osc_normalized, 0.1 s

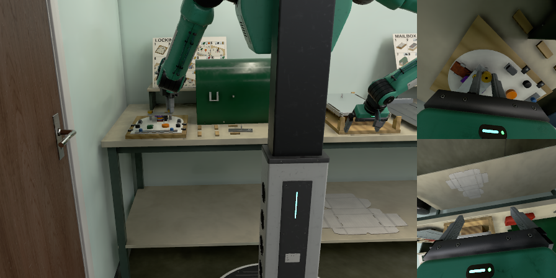R 200 -342 94, 59 0 -81, 0 100 0, 110. L 638 437 74, -1 0 -100, -86 -51 0, 23. Base. Camera -1178 272 532, 95 -1 -32, -2 -100 -1

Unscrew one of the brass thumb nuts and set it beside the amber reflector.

[0.000, 0.000, 0.000, 0.000, 0.000, 0.000, -1.00, 0.000, 0.000, 0.000, 0.003, -0.005, 0.181, 0.30, 0.000, 0.000, 0.000]
